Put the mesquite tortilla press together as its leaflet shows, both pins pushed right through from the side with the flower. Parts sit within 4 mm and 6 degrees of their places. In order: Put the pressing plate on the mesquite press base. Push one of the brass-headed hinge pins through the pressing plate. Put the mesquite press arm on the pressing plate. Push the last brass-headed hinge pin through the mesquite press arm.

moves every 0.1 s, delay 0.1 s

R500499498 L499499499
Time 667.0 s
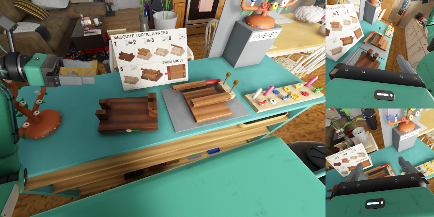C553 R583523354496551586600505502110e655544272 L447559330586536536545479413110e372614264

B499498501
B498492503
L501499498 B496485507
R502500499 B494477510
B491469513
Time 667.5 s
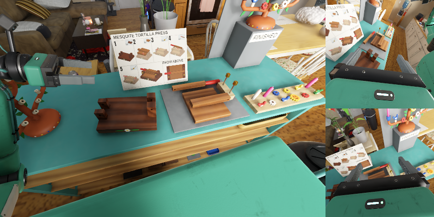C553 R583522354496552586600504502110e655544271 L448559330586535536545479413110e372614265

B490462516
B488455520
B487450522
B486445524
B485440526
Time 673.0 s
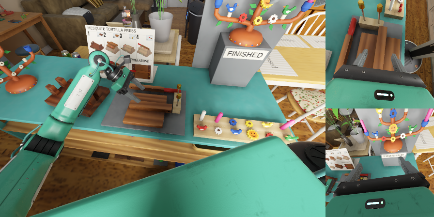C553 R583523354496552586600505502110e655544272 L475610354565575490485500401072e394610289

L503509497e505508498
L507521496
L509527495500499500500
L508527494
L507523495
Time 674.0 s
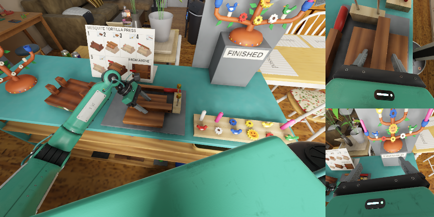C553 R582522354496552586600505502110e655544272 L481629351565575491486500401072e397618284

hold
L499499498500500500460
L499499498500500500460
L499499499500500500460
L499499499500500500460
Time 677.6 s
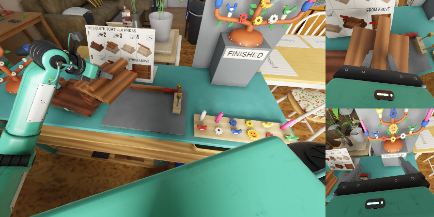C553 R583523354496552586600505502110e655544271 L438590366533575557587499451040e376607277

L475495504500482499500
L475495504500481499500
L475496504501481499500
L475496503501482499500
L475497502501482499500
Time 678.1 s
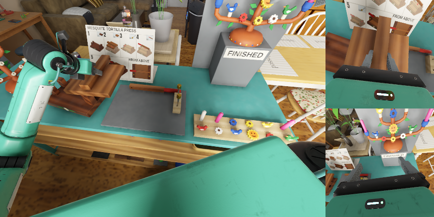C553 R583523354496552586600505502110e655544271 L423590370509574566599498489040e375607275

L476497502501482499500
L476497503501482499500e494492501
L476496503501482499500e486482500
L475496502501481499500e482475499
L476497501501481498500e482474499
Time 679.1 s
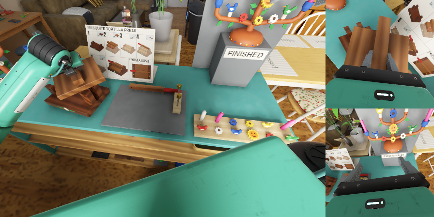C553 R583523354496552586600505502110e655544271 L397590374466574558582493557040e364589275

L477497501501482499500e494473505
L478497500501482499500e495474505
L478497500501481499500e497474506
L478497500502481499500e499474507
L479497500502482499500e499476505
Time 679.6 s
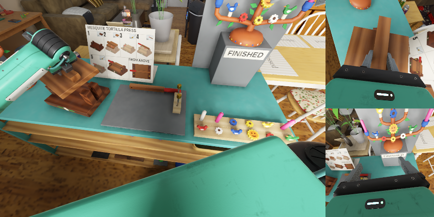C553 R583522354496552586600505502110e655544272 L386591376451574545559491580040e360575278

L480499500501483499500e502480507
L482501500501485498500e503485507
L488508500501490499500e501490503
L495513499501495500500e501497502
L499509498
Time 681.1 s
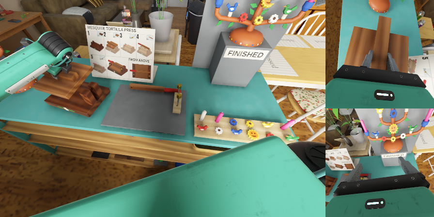C553 R583522353496552586600505502110e655544272 L375597377441575530532488594040e361566280

L503508501
L502511501
L501511499
L502510497
L504509496
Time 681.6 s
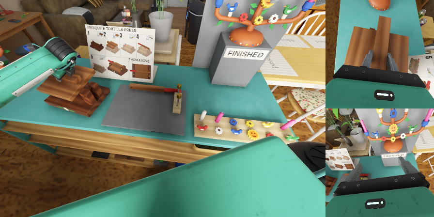C553 R583522353496552586600505502110e655544272 L376602378441575529532488594040e361568281

L503510497
L502512499
L500513499500500500500
L500512498
L500510498
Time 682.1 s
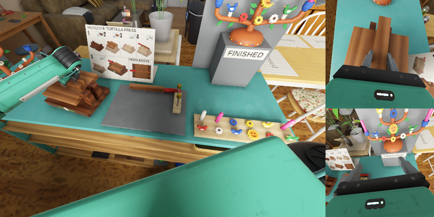C553 R583522353496552586600505502110e655544272 L377609377441575529532488594040e362572280

L500506498
L500501496
L499499495
L500500496498500501500
L501503498496500502500
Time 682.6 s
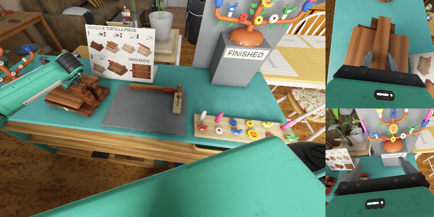C553 R583522353496552586600505502110e655544272 L376615376441575529532488594040e362574279

L501506499495499502500
L501508500494499502500
L500508499494500502500
L501507499
L501505498499500501500
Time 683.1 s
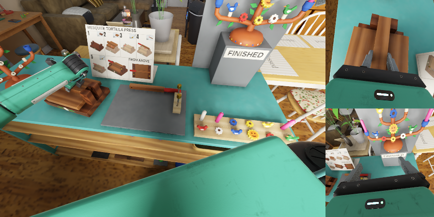C553 R583522353496552586600505502110e655544271 L376620377438576521532499595040e365575283

L501502498
L500500499
hold
hold
hold
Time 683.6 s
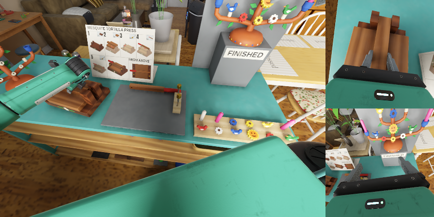C553 R583522354496552586600505502110e655544272 L376622377438575520532501595040e366576284

L500497499
hold
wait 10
L500499499500500500520
hold
L500500498
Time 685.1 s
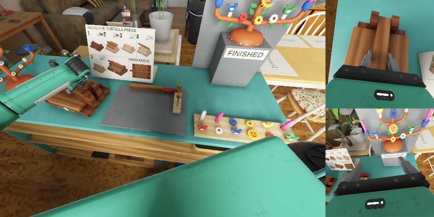C553 R583522353496552586600505502110e655544272 L376622377438575520532500595055e366576284

hold
L499499498
L500488499
L500474499
L502460498500500499500e497472504
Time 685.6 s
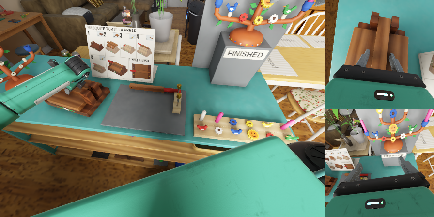C553 R583522354496552586600505502110e655544272 L376620377437575520532501595060e365575284

L507452497500499497486e498467505
L522458494500498492500e502478506
L538473491500496487500e506487508
L548486489500495484500e509488511
L553495489499495482500e509485511
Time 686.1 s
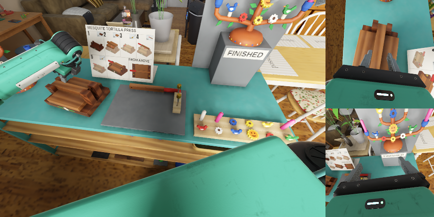C553 R583522354496551586600505502110e655544272 L386600375446582519529497596046e365563286

L554499488499495481500e508487509
L555499488500494481500e508493508
L555500488500494481500e509500509
L554500488499495481500
L555500489499495481500
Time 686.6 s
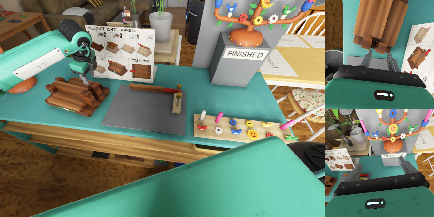C553 R583523354496552586600505502110e655544272 L413599370471595515518490598046e369558291

L555500489500494481500
L555500488500494481500
L555500489500495481500
L555500489500495481500
L554500489499495481500
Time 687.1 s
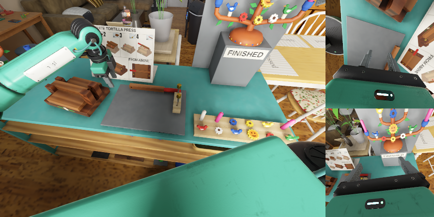C553 R583522354496552586600505502110e655544273 L446598363508599512502487599046e375566295

L554500489499495481500
L554500489500495482500e517530505
L554501489500494481500e519533504
L553502490500494481500e519530503
L553502490500495481500
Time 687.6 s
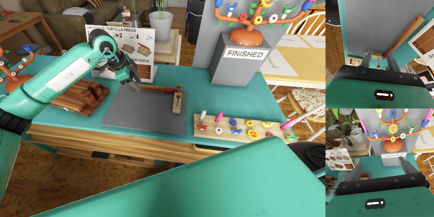C553 R583522354496552586600505502110e655544272 L476599358540591514487491599046e383580298

L554502489500495481500
L552502490500495482500
L550502490500495483500
L541501492500496485500
L529500494501497489500
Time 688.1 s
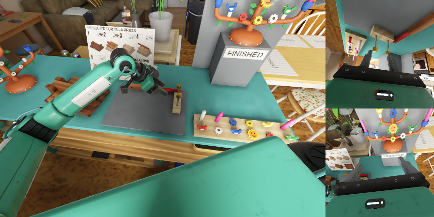C553 R583523354496552586600505502110e655544272 L502601353564575518477497597046e395596298

L515500496501498494500
hold
hold
L499499499
L500500499
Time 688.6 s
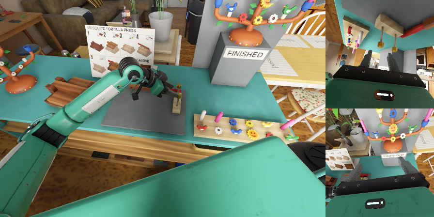C553 R582523354496552586600505502110e655544273 L513601351573566521472500596046e399601298

L506505500
L512512502
L514514503
L512513503
L510512502
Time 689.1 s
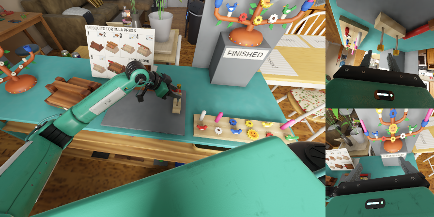C553 R582523354496552586600505502110e655544272 L518606353572566521473500596046e402603298

L508511501
L505505500
L501501499
hold
L499499499500500500460
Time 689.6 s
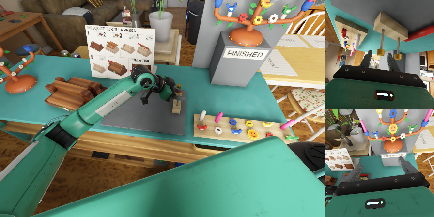C553 R582523354496552586600505502110e655544273 L521610353572566521472500596046e405605298

L499498499500500500460
L499498499500500500460
L499499499500500500477
hold
hold
L500484498
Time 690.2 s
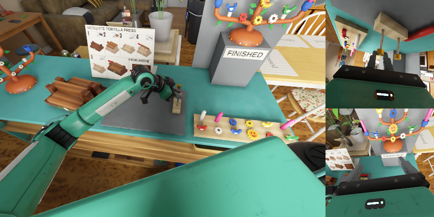C553 R582523354496552586600505502110e655544273 L521610354572566521473500596021e405605298

L499469498
L494457498502501501500
L486453497503503502500
L470461495506506504500
L455475494510510506500
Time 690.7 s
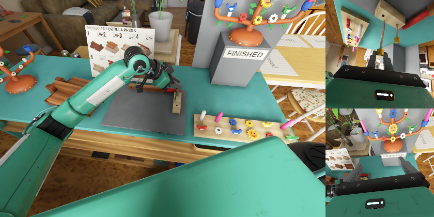C553 R582523354496552586600505502110e654544272 L517591353571567521475496597021e404596303

L446486493512512508500
L445492493512512509500
L445495493512512509500
L445495494512512509500
L444495494512512509500
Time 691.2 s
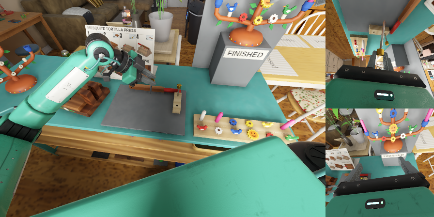C553 R582522354496552586600505502110e655544272 L488586350565573522499472596021e384589295

L444496493512513509500
L444497493512513509500
L444498494512512509500
L444500494513512509500
L444501494513512509500
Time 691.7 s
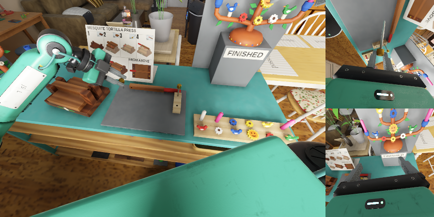C553 R583522354496552586600505502110e655544272 L458584348558578525527453584021e366584281

L445501494512512509500
L445502494512512509500
L445504494512512509500
L445505494512512508500
L444507495512511509500
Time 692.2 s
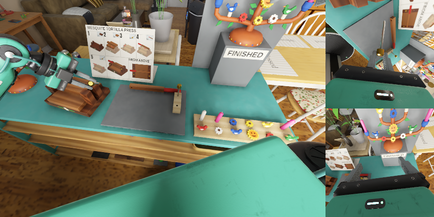C553 R583522354496552586600505502110e655544272 L428586345552580531552442563021e352582262

L445508495512511509500
L446510494512512509500
L445511494513512509500
L446513495513512509500
L447514495512512509500
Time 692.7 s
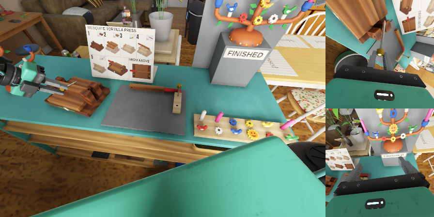C553 R583522354496552586600505502110e655544272 L398592343547580539573441535021e344581241

L447516495512512509500
L447517495512511509500
L449518495512511508500
L449517495512511508500
L448518495512511509500
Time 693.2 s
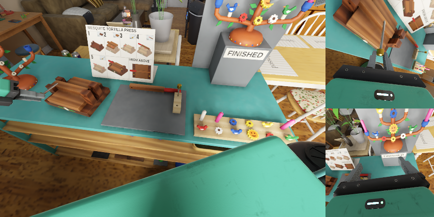C553 R583522354496552586600505502110e655544272 L372600342544577546585448507021e341580226

L448518495512511509500
L448518495512511509500
L452518496511511509500
L462521500509509507500
L473524504507507505500
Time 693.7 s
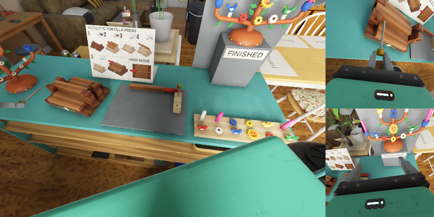C553 R583522354496552586600505502110e655544273 L341612339543573553590465476021e341581220

L488524508504504503500
L499521510
L503512507
hold
hold
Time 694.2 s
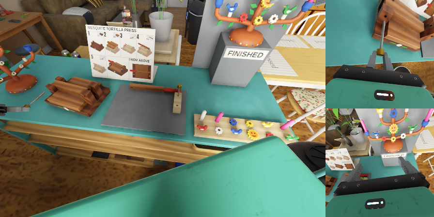C553 R583522354496552586600505502110e655544272 L337623343543572555590469470021e343587225

hold
hold
hold
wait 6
L504500504499501501500
L507502509498501501500
